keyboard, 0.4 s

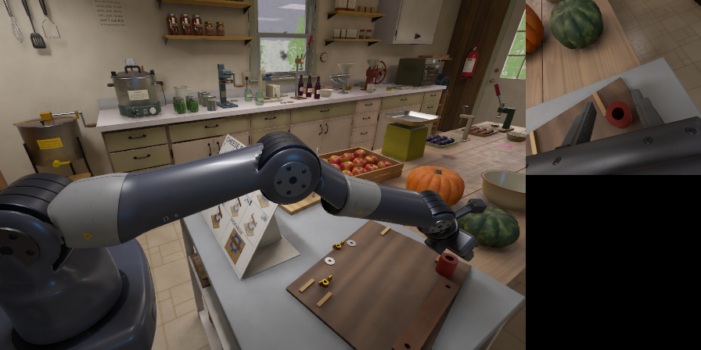R 482 448 491, 66 69 29, 40 0 -92, 54. Base. Camera 541, -1 43 90, 100 1 0

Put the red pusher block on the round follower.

> f4 w1
